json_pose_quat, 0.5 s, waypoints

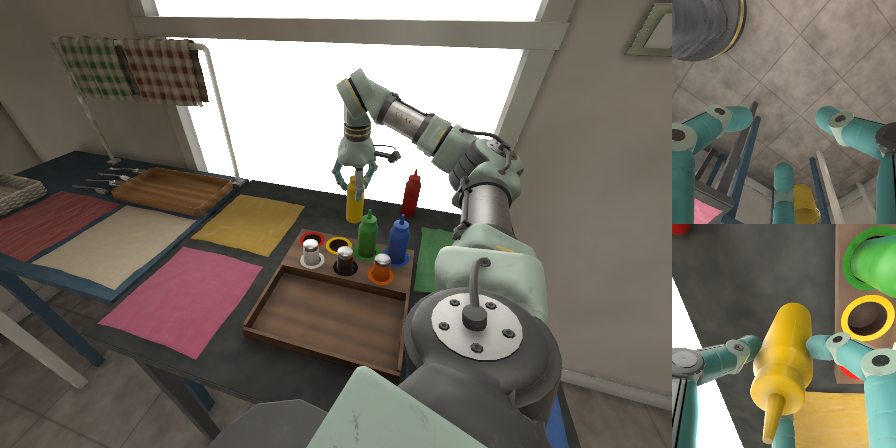R 391 -614 157, 5 -13 -99, 33 94 -10, 40, tips 0 -28 146, 25 14 146, -24 13 146. L 420 300 199, 0 0 -100, 0 100 0, 58, tips 0 37 146, 32 -19 147, -32 -19 147. Base. Head -55 38. Camera 75 -73 529, 45 -65 -62, -82 -57 0
{"right": {"position": [0.391, -0.614, 0.157], "rotation": [0.036, 0.166, 0.984, -0.059], "gripper": 0.040, "thumb": [0.000, -0.028, 0.146], "index": [0.025, 0.014, 0.146], "middle": [-0.024, 0.013, 0.146]}, "left": {"position": [0.420, 0.300, 0.199], "rotation": [0.001, 0.002, -1.000, -0.002], "gripper": 0.058, "thumb": [0.000, 0.037, 0.146], "index": [0.032, -0.019, 0.147], "middle": [-0.032, -0.019, 0.147]}, "base": [0.000, 0.000, 0.000], "head": [-0.959, 0.662]}

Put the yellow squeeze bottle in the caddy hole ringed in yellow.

{"right": {"position": [0.380, -0.528, 0.155], "rotation": [0.042, 0.161, 0.984, -0.058], "gripper": 0.026, "thumb": [0.000, -0.018, 0.143], "index": [0.012, 0.007, 0.140], "middle": [-0.012, 0.006, 0.141]}, "left": {"position": [0.419, 0.300, 0.199], "index": [0.032, -0.019, 0.146]}}
